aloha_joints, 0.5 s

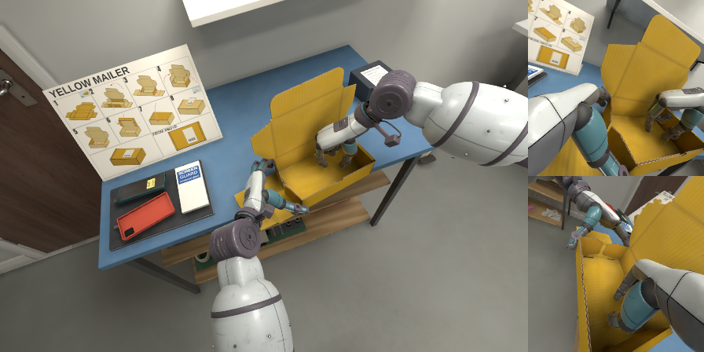R joints 63 29 -50 86 62 -66 -23, 747 -59 805, -4 -5 -100, 49 87 -7, 14, tips 21 33 153, 23 82 155, 9 54 93. L joints 28 13 -5 98 51 -50 24, 725 91 817, 14 -81 -57, -99 -14 -4, 119, tips 22 30 142, 30 -146 143, 6 -147 143. Torso joints 498. Base. Camera 377 206 1426, 55 -8 -83, -33 -94 -12
[0.483, 0.222, -0.095, 1.718, 0.896, -0.875, 0.421, 1.00, 0.022, 0.030, 0.142, 0.030, -0.146, 0.143, 0.006, -0.147, 0.143, 1.104, 0.505, -0.872, 1.500, 1.080, -1.154, -0.395, 0.12, 0.021, 0.033, 0.153, 0.023, 0.082, 0.155, 0.009, 0.054, 0.093, 0.498, 0.000, 0.000, 0.000]

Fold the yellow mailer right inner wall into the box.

[0.487, 0.221, -0.096, 1.715, 0.895, -0.876, 0.421, 1.00, 0.022, 0.030, 0.142, 0.030, -0.146, 0.143, 0.006, -0.147, 0.143, 1.098, 0.500, -0.878, 1.479, 1.076, -1.146, -0.408, 0.13, 0.022, 0.034, 0.153, 0.023, 0.084, 0.155, 0.009, 0.054, 0.093, 0.498, 0.000, 0.000, 0.000]
